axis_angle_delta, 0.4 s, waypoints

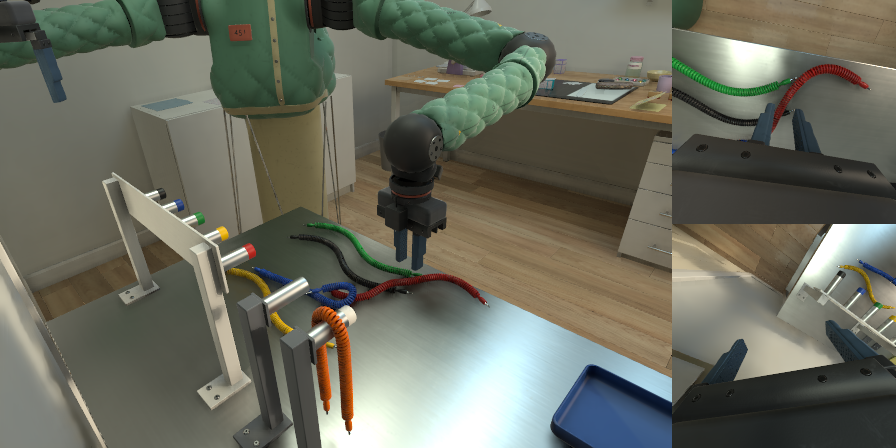R 797 -236 367, 0 0 -100, 0 100 0, 110. L 808 346 59, 0 0 -100, 76 66 0, 26. Camera 1420 258 479, -87 -5 -49, -2 100 -6

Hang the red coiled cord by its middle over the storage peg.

right position: 0.0 0.0 0.0; rotation: 0.67 -0.74 -0.09 0.1
left position: 0.1 0.3 -4.6; rotation: -0.96 0.27 -0.05 0.4
